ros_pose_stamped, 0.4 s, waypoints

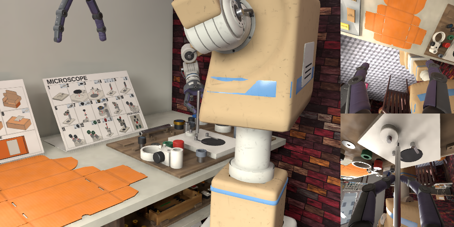R 313 -318 137, -43 62 -65, -82 -57 1, 7, tips 0 -11 146, 0 12 146. L 350 289 439, 0 0 -100, 0 -100 0, 126, tips 0 75 146, 0 -74 147. Base. Camera -214 899 452, 46 -86 -24, -88 -48 1
right_pose: {position: {x: 0.3127, y: -0.3179, z: 0.1373}, orientation: {x: -0.804, y: 0.424, z: 0.371, w: 0.191}}
right_gripper: {position: 0.0073}
right_thumb: {thumb_x: 0.0000, thumb_y: -0.0115, thumb_z: 0.1455}
right_index: {index_x: 0.0000, index_y: 0.0125, index_z: 0.1463}
left_pose: {position: {x: 0.3504, y: 0.2888, z: 0.4387}, orientation: {x: -1.000, y: 0.000, z: 0.001, w: 0.001}}
left_gripper: {position: 0.1261}
left_thumb: {thumb_x: 0.0000, thumb_y: 0.0746, thumb_z: 0.1460}
left_index: {index_x: 0.0000, index_y: -0.0741, index_z: 0.1465}
base: {forward: 0.0000, left: 0.0000, turn_left: 0.000}

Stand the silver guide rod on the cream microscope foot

right_pose: {position: {x: 0.3136, y: -0.3176, z: 0.1273}, orientation: {x: -0.803, y: 0.426, z: 0.372, w: 0.188}}
right_gripper: {position: 0.0000}
right_thumb: {thumb_x: 0.0000, thumb_y: 0.0091, thumb_z: 0.1352}
right_index: {index_x: 0.0000, index_y: -0.0173, index_z: 0.1296}
left_pose: {position: {x: 0.3503, y: 0.2889, z: 0.4386}, orientation: {x: -1.000, y: 0.000, z: 0.001, w: 0.001}}
base: {forward: 0.0002, left: -0.0003, turn_left: 0.000}
